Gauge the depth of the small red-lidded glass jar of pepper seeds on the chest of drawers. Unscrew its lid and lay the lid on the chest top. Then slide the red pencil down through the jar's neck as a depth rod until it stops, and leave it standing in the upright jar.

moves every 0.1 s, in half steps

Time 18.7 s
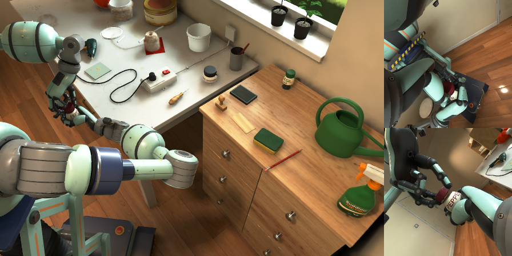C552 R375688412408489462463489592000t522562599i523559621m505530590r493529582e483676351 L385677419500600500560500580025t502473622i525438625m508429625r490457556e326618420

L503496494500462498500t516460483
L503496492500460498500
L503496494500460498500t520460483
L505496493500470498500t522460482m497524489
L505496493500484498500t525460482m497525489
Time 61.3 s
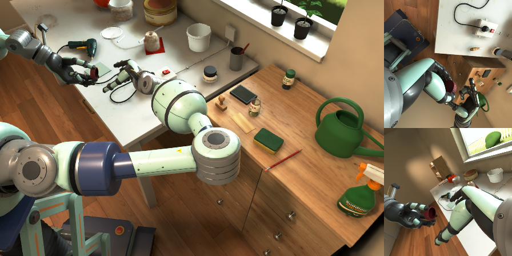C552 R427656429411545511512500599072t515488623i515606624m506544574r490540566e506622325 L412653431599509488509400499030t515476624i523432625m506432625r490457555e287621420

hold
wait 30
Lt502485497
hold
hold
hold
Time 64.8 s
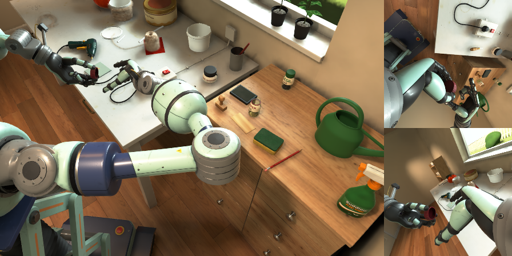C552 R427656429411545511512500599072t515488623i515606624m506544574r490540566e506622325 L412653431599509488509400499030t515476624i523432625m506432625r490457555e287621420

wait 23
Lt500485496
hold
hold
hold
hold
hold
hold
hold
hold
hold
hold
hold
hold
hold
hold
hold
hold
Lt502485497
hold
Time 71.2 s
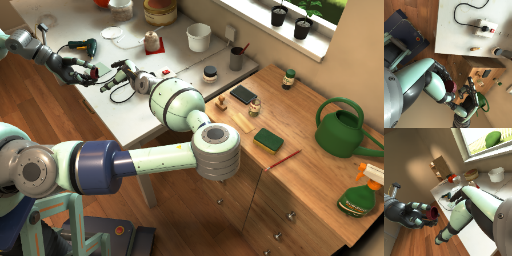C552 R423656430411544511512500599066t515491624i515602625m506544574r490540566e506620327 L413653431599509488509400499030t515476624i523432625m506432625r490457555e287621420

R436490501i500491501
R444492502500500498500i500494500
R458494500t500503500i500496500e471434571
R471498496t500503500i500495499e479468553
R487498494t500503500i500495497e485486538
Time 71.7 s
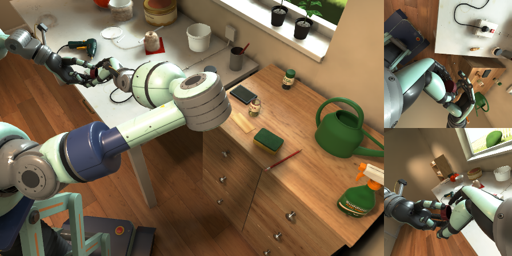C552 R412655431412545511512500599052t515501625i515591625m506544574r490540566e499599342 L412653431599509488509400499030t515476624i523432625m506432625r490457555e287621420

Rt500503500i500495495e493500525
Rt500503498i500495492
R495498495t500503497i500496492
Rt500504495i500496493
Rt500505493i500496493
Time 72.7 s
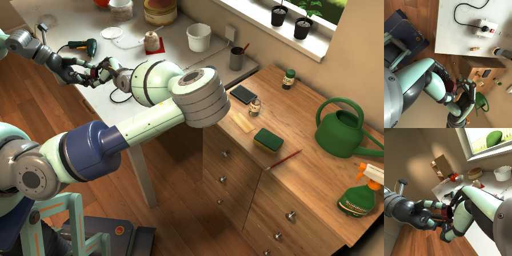C552 R412655431412545511512500599030t516514609i517575608m506544574r490540566e498597343 L412653431599509488509400499030t515476624i523432625m506432625r490457555e287621420

Rt501504497i501495500
Rt501505498i501495500
Rt501504499i501495500
Rt500505499i500495500
Rt500504500i499500500
Rt500501500i500499500
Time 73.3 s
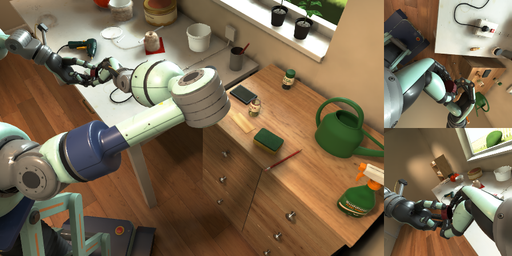C552 R412655431412545511512500599021t516521606i517569608m506544574r490540566e498597343 L412653431599509488509400499030t515476624i523432625m506432625r490457555e287621420

Ri500497499r500500499
Rt500502499i501494498m500500497r500500497
Rt500505499i501493497
R497498492m500500497r500500497
Rt500506499i501492498m500500497r500500497e500512518
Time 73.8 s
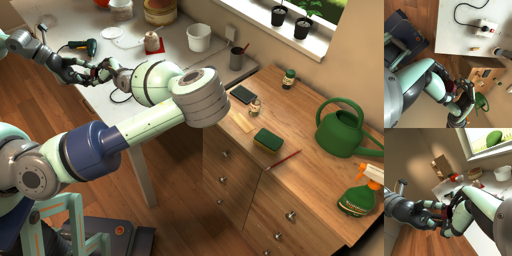C552 R412655431412545511512500599019t516522607i517568607m506544571r490540563e498597343 L412653431599509488509400499030t515477624i523432625m506432625r490457555e287621420

R497496492m500500497
Rt500505498m500500497r500500497
Rm500500497r500500497
hold
Rm500500497r500501497 Lt501492498i499503499m500503499
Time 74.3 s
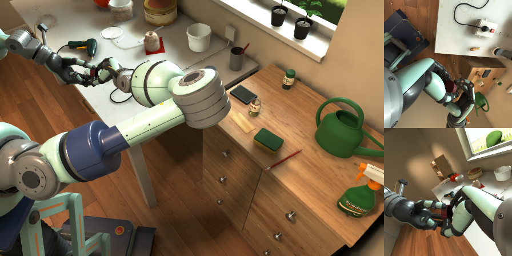C552 R412655431411545511512500599018t516523607i517569608m506544567r490541559e499598342 L412653431599509488509400499030t515477624i523432625m506432625r490457555e287621420

Lt500499500i500500501m500501500
Rm500500497 Lt500501500i500499500m500499500
Rm500501498r500501499
Lt500501500i500499500m500499500
Li500498500m500498500
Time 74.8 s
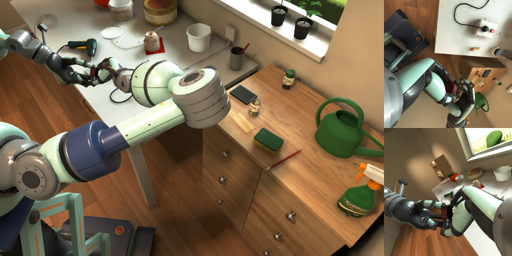C552 R412655431411545511512500599019t517523607i517569608m506545563r490542556e499597342 L412653431599509488509400499034t514479624i523430625m506430625r490457555e287621420

Lt500504500i500495500m500494500r500500501
Lt501508500i500491500m500490500r500502505
Lt501508500i500491500m500491500r500502507
Lt501505500r500502508
hold
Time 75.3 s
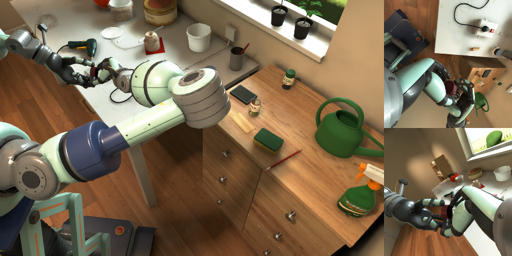C552 R412655431412545511512500599019t517523607i517568608m506545563r490542556e499597342 L412653431599509488509400499052t515487624i523420625m506420626r490459563e287621420

Lr500500504
Lr500500502
hold
Lt500499500
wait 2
R522500487500500498500 L464496501
R550504479499502494500 L428492506
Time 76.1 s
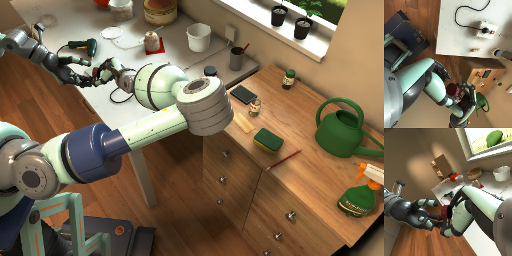C552 R416656430412546511512500599019t517523607i517568608m506545563r490542556e500600340 L407653432599509488509400499052t515487624i523420625m506420626r490460566e284622420

R574510467494506489500 L418490507
R587512456489508481500e522578422 L428492504e443514484
R592516451487508476500e515606421 L458496500e470510490
R592520453484510472500e505618437 L488498498
R592524453484510472500e492602457
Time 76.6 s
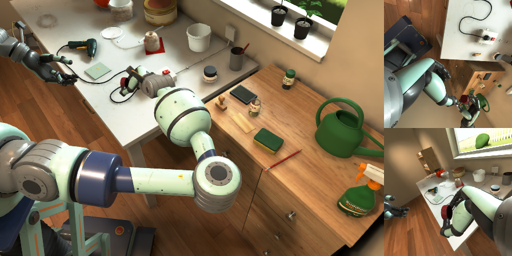C552 R441661422424564512522507597019t517523607i517568608m506545563r490542556e505633315 L395651433599509488509400499052t515487624i523420625m506420626r490460566e271622415

R590524453484510472500e488566471
R587522456482510472500e492530485 L500498498
R587522458482510472500e497504494
R587522458484508472500e501492494
R589522457484508472500
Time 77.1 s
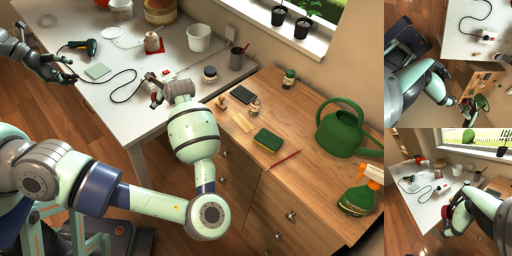C552 R466669412444582509534514593019t517523607i517568608m506545563r490542556e500652306 L395651433599509488509400499052t515487624i523420625m506420626r490460566e271623415

R589522459484508472500
R587520460484508470500
R587520460484508470500
R589522459484508472500
R590522461484508472500
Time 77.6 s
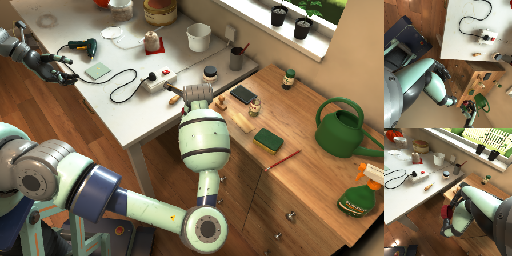C552 R492676402467595500546516587019t517523607i517568608m506545563r490542556e498655300 L395651433599509488509400499052t515487624i523420625m506420626r490460566e271622415

R590522461484510472500e511470505
R588524462484510472500e512466500
R588524462484510472500e511472505
R588524462484510472500e511476509
R588524462484510472500e512476511 L499498496
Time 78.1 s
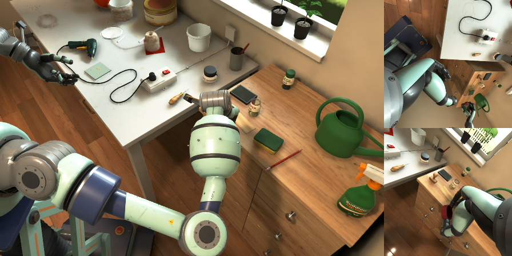C552 R517683393492599488559514580019t517523607i517568608m506545563r490542556e497653297 L395651433599509488509400499052t515487624i523420625m506420626r490460566e271622415

R588526462484508472500e512476511
R588524462484508472500e514472512
R588526464486510472500e514472514
R586530464486510474500e515474518
R586536464487508476500e515474520
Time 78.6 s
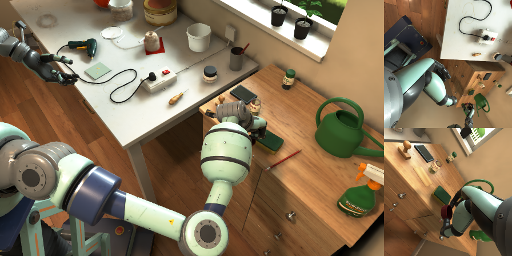C552 R543691383515595474568509572019t517523607i517568608m506545563r490542556e498651295 L395651433599509488509400499052t515487624i523420625m506420626r490460566e271622415

R584544464489508477500e515474522
R580548465491506481500
R578552465492506483500
R574558467492506485500
R572560468494504487500
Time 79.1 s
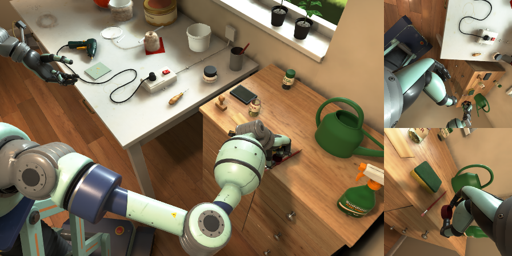C552 R565705374528589464574504567019t517523607i517568608m506545563r490542556e499649297 L395651433599509488509400499052t515487624i523420625m506420626r490460566e271622415

R568560468494504489500
R563556471494504489500e522466556
R549542475497502490500e522466556
R535526477499502492500e514480544
R516510484
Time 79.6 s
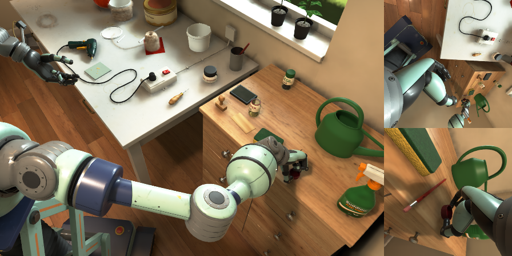C552 R581718368534585459576500565019t517523607i517568608m506545563r490542556e502645305 L395651433599509488509400499052t515487624i523420625m506420626r490460566e271622415

hold
hold
hold
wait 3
R493496495
hold
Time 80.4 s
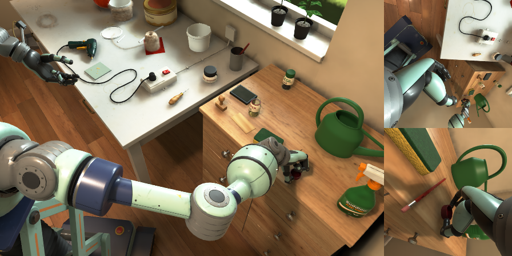C552 R581718369534585460576500565019t517523607i517568608m506545563r490542556e502644306 L395651433599509488509400499052t515487624i523420625m506420626r490460566e271622415

hold
hold
R493506491498500500500
R493514491
R495512493
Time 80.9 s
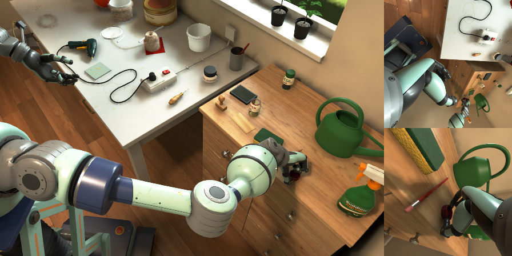C552 R581720369534584459576500565019t517523607i517568608m506545563r490542556e503644308 L395651433599509488509400499052t515487624i523420625m506420626r490460566e271622415

R495508491
R495506491
R494508489
hold
hold
R494506489
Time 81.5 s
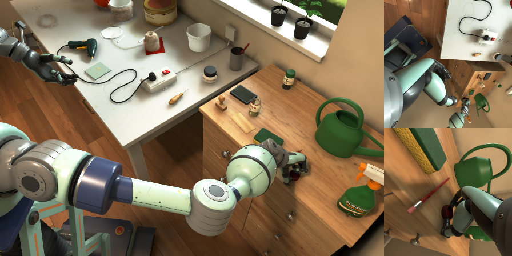C552 R581721369535584459576500565019t516523607i517568608m506545563r490542556e503645309 L395651433599509488508400499052t515487624i523420625m506420626r490460566e271622415

hold
Rt499503499i501494498r500501499
Rt500501500i501498500r500501500
Rt500499500i500500501r500499500
Ri500501500r500499501
Rt501498500
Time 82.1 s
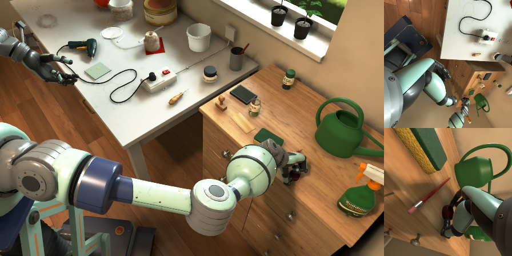C552 R581722369535584459576500565020t516522606i517570608m506545563r490542556e503645309 L395651433599509488509400499052t515487624i523420625m506420626r490460566e271622415

Rt500498500i500501500
Rt500496500i500503500
Rt498493501i499509501m500499503r500499502
Rt499493501i499510500m500499507r500499505
Rt500494501i499510500m500498508r500498506
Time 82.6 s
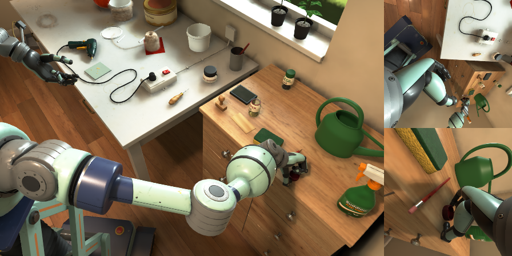C552 R581722369535584459576500565030t514515607i516577607m506544568r490541560e503645309 L395651433599509488509400499052t515487624i523420625m506420626r490460566e271622415

R494496489i499507501m500499507r500499506
R494474487502504500500t502497501m500500505r500500504
R492448489506510499500t502502500i500497500r500500503
R489436493510520499500t501508499i501492499m500501500r500501500e505482503
R483446496512528498500t501512497i502488497m500500497r500500497e506486515
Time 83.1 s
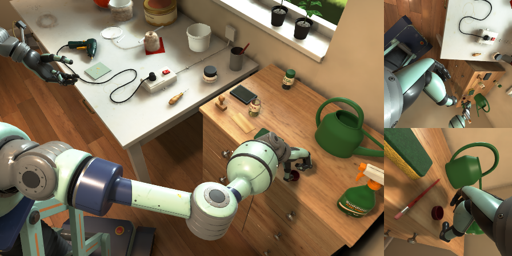C552 R581712369531586460583497556028t516517607i516577607m506544573r490541565e503643306 L395651433599509488509400499052t515487624i523420625m506420626r490460566e271622415

R482466502514530498500t500501500i500499500m500500501r500500501e508482525
R480484505514532498500t500497500e511482539
R482494500514534498500e509484539
R482492499514534498500e507492537
R481492495514534498500
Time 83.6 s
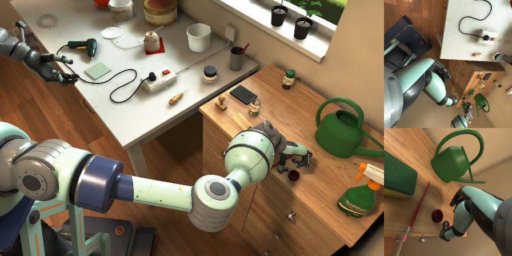C552 R577710371520591463596489527029t516517607i516577607m506543574r490540566e503643310 L395651433599509488509400499052t515487624i523420625m506420626r490460566e271622415

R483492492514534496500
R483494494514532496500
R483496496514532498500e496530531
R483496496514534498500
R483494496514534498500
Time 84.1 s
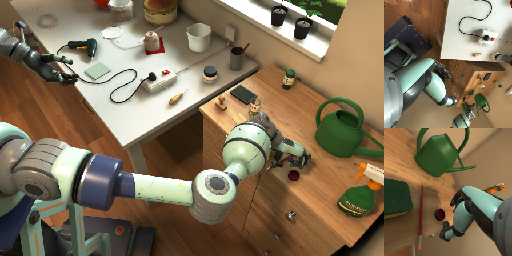C552 R573709373512595470599485494029t516516607i516577607m506543575r490540566e503645315 L395651433599509488509400499052t515487624i523420625m506420626r490460566e271622415

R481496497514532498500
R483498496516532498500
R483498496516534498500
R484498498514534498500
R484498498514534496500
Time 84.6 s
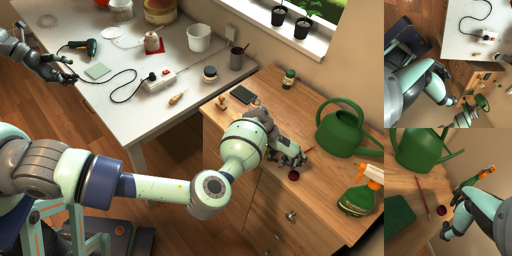C552 R570709375506598481591486462029t516516607i516577607m506543575r490540566e501653319 L395651433599509488509400499052t515487624i523420625m506420626r490460566e271622415

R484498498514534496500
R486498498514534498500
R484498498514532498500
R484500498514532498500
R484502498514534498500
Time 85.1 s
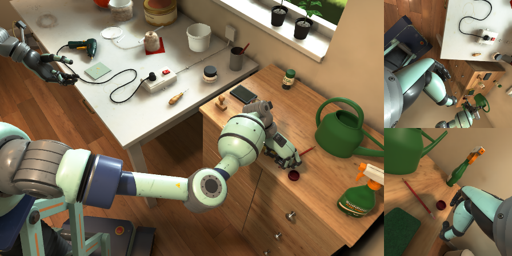C552 R566708377504600492575491434029t516516607i516577607m506543575r490540566e499658324 L395651433599509488509400499052t515487624i523420625m506420626r490460566e271622415

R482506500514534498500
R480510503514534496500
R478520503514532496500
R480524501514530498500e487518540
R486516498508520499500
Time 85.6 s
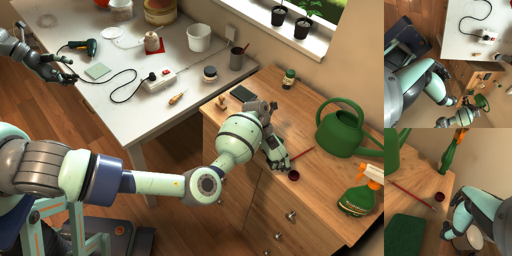C552 R562712380506600503552499414029t516516607i516577607m506543575r490540566e497663330 L395651433599509488509400499052t515487624i523420625m506420626r490460566e271622415

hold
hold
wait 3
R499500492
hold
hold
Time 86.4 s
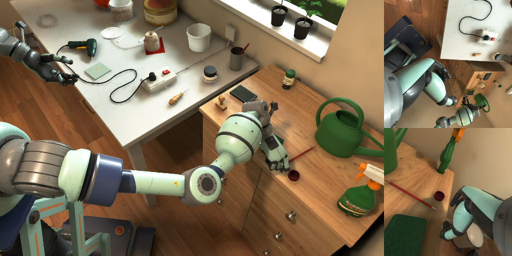C552 R562713380506600503551499414029t516516607i516577607m506543575r490540566e496664330 L395651433599509488509400499052t515487624i523420625m506420626r490460566e271622415

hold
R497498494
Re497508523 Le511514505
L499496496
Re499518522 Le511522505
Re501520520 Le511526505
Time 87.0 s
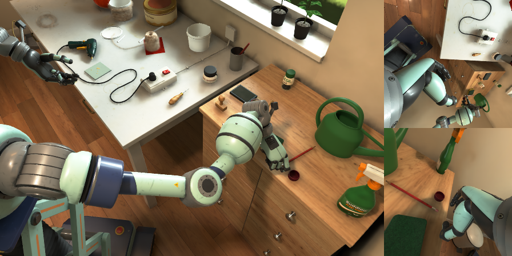C552 R562713380506600503551499414029t516516607i516577607m506543575r490540566e497665330 L395651433599509488509400499052t515487624i523420625m506420626r490460566e271623415

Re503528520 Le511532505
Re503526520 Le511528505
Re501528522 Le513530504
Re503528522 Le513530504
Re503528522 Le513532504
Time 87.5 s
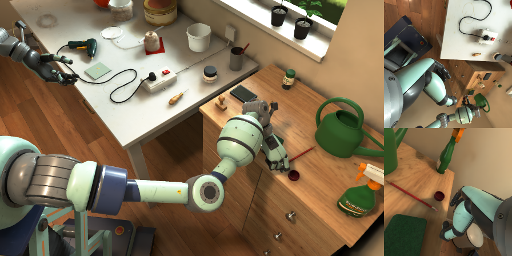C552 R562713380506600503551499414029t516516607i516577607m506543575r490540566e499671329 L395651433599509488509400499052t515487624i523420625m506420626r490460566e272629415

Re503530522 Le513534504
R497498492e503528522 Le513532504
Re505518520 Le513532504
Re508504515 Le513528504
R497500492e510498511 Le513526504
